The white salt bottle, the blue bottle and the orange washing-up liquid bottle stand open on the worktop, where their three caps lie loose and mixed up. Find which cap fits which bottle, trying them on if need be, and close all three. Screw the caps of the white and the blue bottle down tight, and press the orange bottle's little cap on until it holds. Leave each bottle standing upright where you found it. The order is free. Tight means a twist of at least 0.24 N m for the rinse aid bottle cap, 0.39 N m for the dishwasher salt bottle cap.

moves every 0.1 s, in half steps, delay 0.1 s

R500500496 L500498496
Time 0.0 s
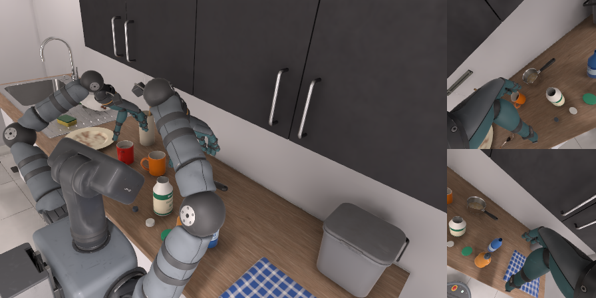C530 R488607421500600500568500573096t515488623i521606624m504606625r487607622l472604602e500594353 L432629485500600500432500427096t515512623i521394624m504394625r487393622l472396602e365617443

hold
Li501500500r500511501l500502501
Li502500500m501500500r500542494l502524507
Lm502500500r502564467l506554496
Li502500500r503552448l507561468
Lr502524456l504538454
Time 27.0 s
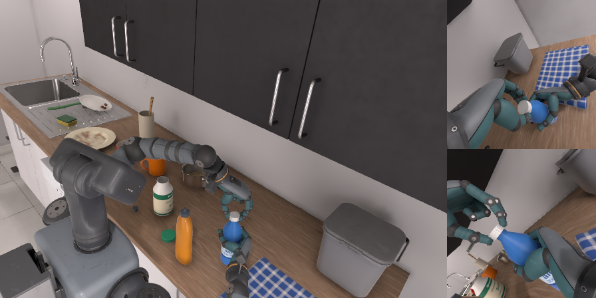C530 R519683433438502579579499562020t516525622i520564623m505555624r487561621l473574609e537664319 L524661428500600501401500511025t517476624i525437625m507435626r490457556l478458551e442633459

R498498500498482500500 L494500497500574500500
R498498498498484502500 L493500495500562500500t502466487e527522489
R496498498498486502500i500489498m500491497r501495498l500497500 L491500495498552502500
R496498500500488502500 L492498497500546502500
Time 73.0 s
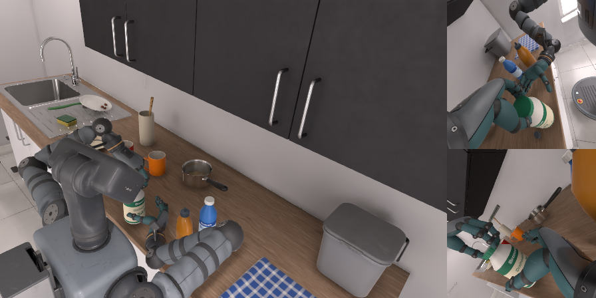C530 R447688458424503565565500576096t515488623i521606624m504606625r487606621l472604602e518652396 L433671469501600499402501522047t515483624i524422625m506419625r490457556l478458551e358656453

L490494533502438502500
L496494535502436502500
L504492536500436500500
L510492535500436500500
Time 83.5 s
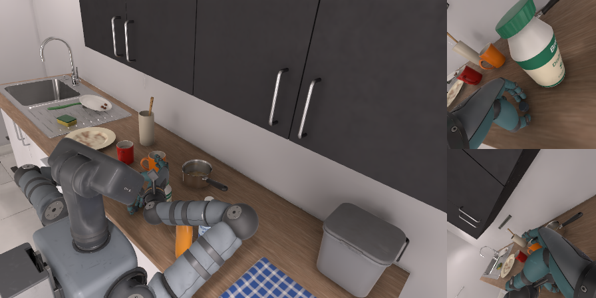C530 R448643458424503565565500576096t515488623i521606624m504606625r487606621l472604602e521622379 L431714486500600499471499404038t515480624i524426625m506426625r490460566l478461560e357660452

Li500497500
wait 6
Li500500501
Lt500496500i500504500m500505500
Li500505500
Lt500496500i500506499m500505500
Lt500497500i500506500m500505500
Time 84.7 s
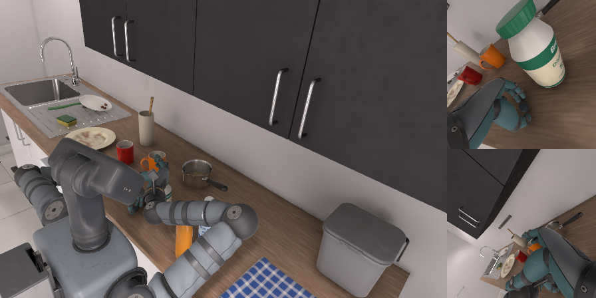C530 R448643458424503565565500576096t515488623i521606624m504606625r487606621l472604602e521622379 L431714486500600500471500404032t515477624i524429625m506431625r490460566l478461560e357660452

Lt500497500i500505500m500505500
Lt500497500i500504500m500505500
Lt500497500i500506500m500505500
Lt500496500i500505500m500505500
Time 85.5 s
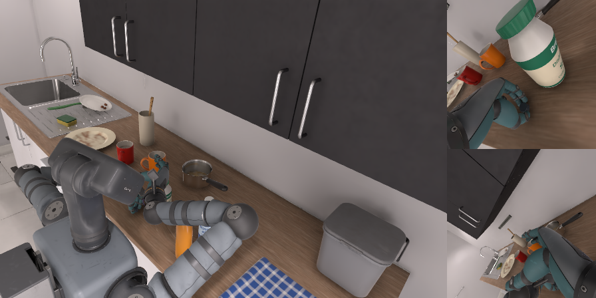C530 R448643458424503565565500576096t515488623i521606624m504606625r487606621l472604602e521622379 L431714486500600500471500404018t515472625i524440626m506439626r490460566l478461560e357660452

Lt500495499i499502499m500503499
Lt501489497i499503498m500505498r500500498l500500498
Lt502484496i499505497m500507497r500500497l501500497
Li499506498
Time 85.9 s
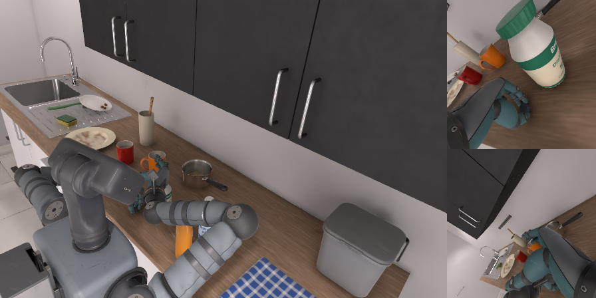C530 R448643458424503565565500576096t515488623i521606624m504606625r487606621l472604602e521622379 L431714486500600499471499404016t515471624i524441625m507440625r490460565l478461559e357660452

R505496493502496502500 L500494498r500500497l501499497
R514490482502488504500e521500472 L500484496r500500497
R527484469503482506500e534500446 L502470496l500500498
R540474457505478508500 L502458496502502500500r500500497l500500498
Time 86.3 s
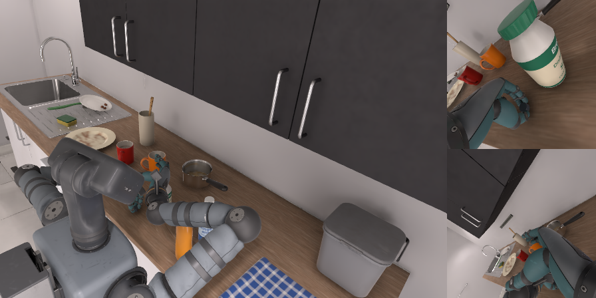C530 R450641455420501560560501580096t515488623i521606624m504606625r487606621l472604602e526622372 L431712486500600499471499404015t515470624i524441626m507440625r490460561l479460555e357660452

R551470448505476510500 L502442496502506502500
R560466443503476510500 L503424494502510504500r500499497l500499498
R564464441503480508500 L507414489502510504500
R567460436503484506500 L510412485502510504500t502487497r500499498l500499498
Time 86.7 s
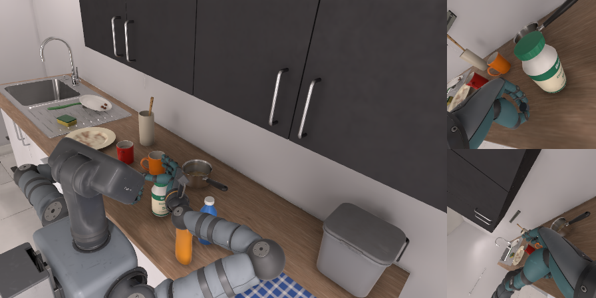C530 R462634444411493545545502589096t515488623i521606624m504606625r487606621l472604602e537632349 L432698485498600501466500406015t515470624i524441626m507440625r490460558l478459553e357658453

R571458434503486506500 L514414480500510504500
R573458432503488506500 L519416476500510502500
R571458430503492506500 L525418471500510502500r500499499
R568456426501496506500 L530422464500508502500
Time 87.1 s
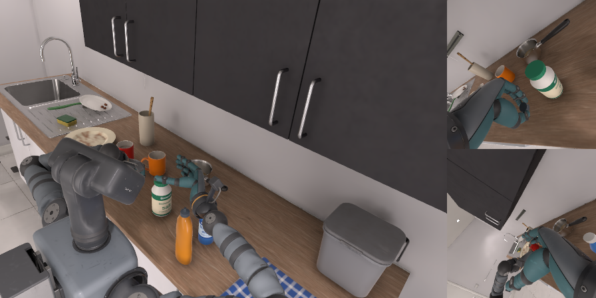C530 R478625429408488537537502593096t515488623i521606624m504606625r487606621l472604602e539643327 L435679481497600502459500409015t516470624i524441626m507440625r490459557l478459552e363650458

R564456425500500504500 L536428460502508500500
R560454421502504502500 L539434455502508500500r499499499
R555454417502510502500 L545440451500508500500
R551454414500516502500 L551448448498510500500
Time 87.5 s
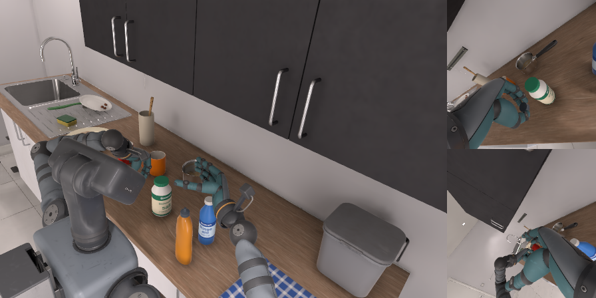C530 R492615413409485539539503592096t515488623i521606624m504606625r487606621l472604602e532649308 L444663472496600503453501412015t516470624i524441626m507440625r490458556l478459551e373636462

R541454411500524500500 L554456446500510500500
R528454408500534496500 L556464442500508500500
R513460412497542494500 L558472439498508498500e562442493
R499466420495550494500e468532469 L560478441498508498500e561444487
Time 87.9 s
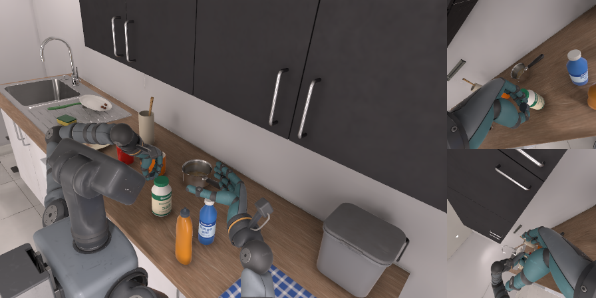C530 R502605394420487559559502581096t515488623i521606624m504606625r487606621l472604602e521657295 L457654459496600503447501415015t516470624i524441626m507440625r489458556l478459551e387623462

R487472433493556493500 L560484441500508498500
R478478448493560493500 L562492441500508498500
R476484462491560495500 L560498441498508498500
R477488472491558495500 L556500446498508496500
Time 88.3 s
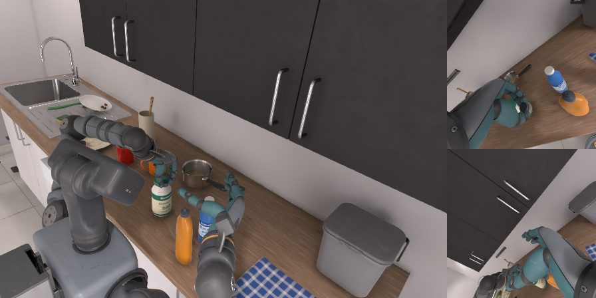C530 R501600380453495588588501547096t515488623i521606624m504606625r487606621l472604602e521656295 L471651446497600503442500419015t516470624i524441626m507440625r489458556l478459551e403613459

R480492480492552497500 L551502452498510496500
R485492488494542497500e524404554 L544504459498508496500
R487494495494532497500 L533504466496508496500
R490498497494524499500 L523500473496508496500
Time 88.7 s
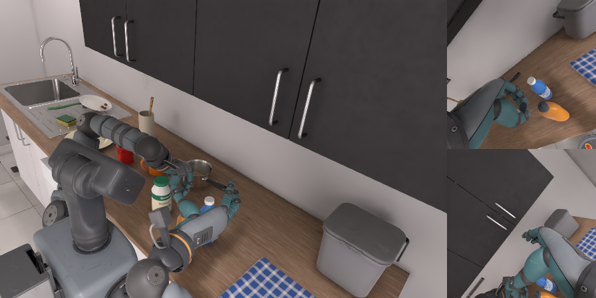C530 R499598376489500599599500511096t515488623i521606624m504606625r487606621l472604602e527636306 L483652436499600501437500423015t516470624i524441626m507440625r489458556l478459551e414610456

R492500499496516500500 L514498482498508498500
R494500501 L505498491500504498500
hold
hold
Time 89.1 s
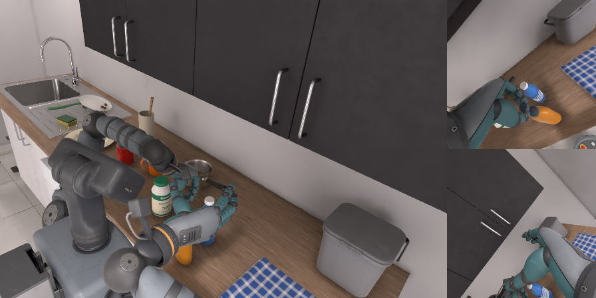C530 R499598376499502600600501501096t515488623i521606624m504606625r487606621l472604602e526630309 L486652432500600500434500425015t516470624i524441626m507440625r489458556l478459551e416610455

hold
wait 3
R494500503 L494500503
R492500505
L494500503
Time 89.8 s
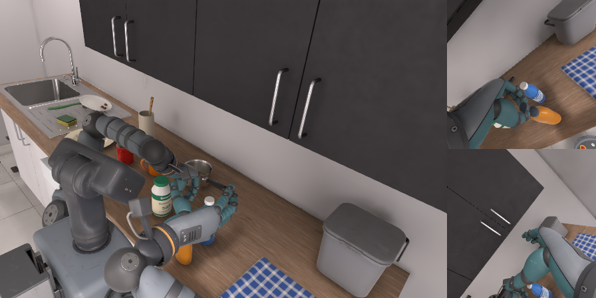C530 R499598376498502600600501502096t515488623i521606624m504606625r487606621l472604602e526630309 L486652433500600500434500425015t516470624i524441626m507440625r489458556l478459551e415610455

R494500501
hold
hold
hold
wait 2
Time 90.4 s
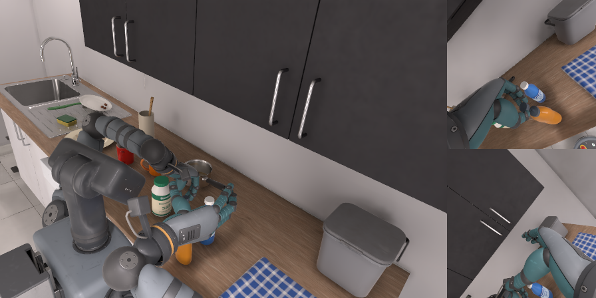C530 R498598377498502600600501502096t515488623i521606624m504606625r487606621l472604602e526630309 L486652433500600500434500425015t516470624i524441626m507440625r489458556l478459551e415610455

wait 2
L498502500
L496514500e498500498
L496528498
L496534498
L496534500
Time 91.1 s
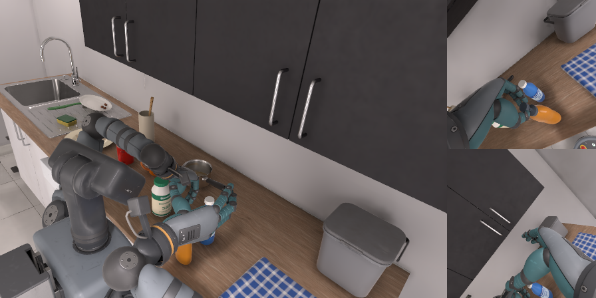C530 R498598376498502600600501502096t515488623i521606624m504606625r487606621l472604602e526630309 L486657433500600500434500425015t516470624i524441626m507440625r489458556l478459551e415611456

L496528500t500487496m499506498r500499500
L496520500
L498510498
hold
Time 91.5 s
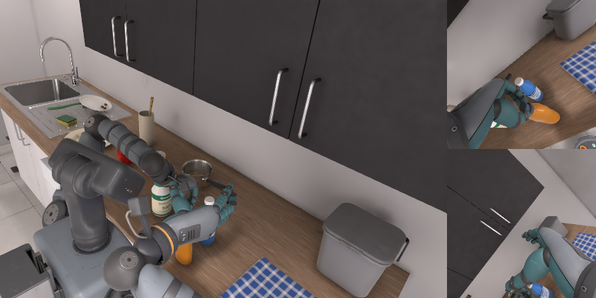C530 R498598376498502600600501502096t515488623i521606624m504606625r487606621l472604602e526630309 L486661433500600500434500425014t515470624i524441626m506440625r490457556l478459551e416612457

L496502500
hold
Lt501489497
Lt500495499i499503499m500503499
Lt500501500i500499500m500499500
hold
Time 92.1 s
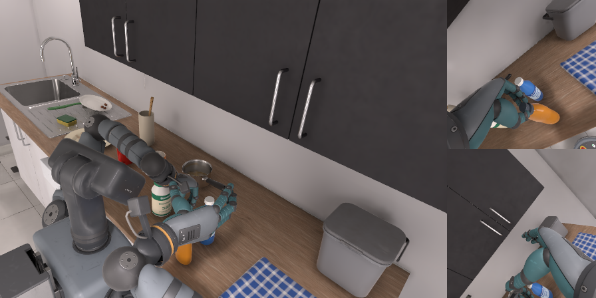C530 R499598377498502600600501502096t515488623i521606624m504606625r487606621l472604602e526630309 L486661433500600500434500425017t515472624i524440626m506439625r490457556l478459551e416612457

Lt500501500i500498500m500498500
Lt500502500i500498500m500497500
Lt500504500i500496500m500496500
Lt500506500i500491500m500493500r500502503l500501501
Lt500503500i500493500r500501503l501502506
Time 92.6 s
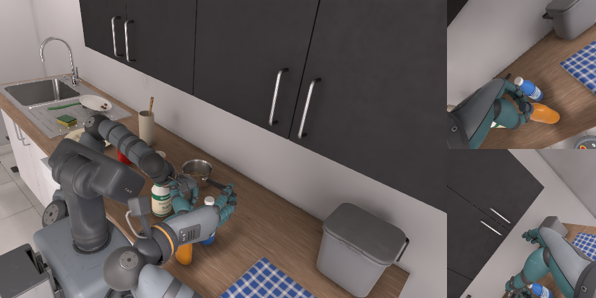C530 R499598377498502600600501502096t515488623i521606624m504606625r487606621l472604602e526630309 L485662433500600500434500425023t515475624i524437626m506436625r490457556l478459551e416612457

Lt500501500r500502506l501502505
Lt500499500r500500504l500501503
L498492500r500500502l500500502
L498480500r500500502
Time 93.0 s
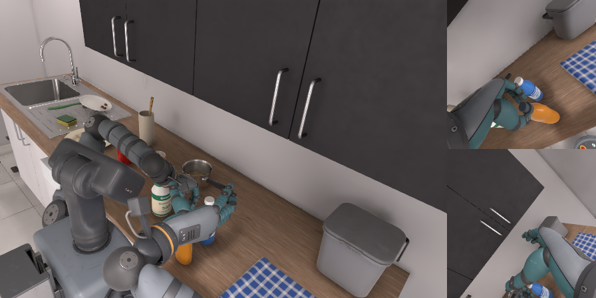C530 R498598377498502600600501502096t515488623i521606624m504606625r487606621l472604602e526630309 L485662433500600500434500425031t515476624i524431626m506431625r490459562l478461556e416612457

L496474498r500500502l501501502
L496474498r500500502l501500502
L496482500r500500502
hold
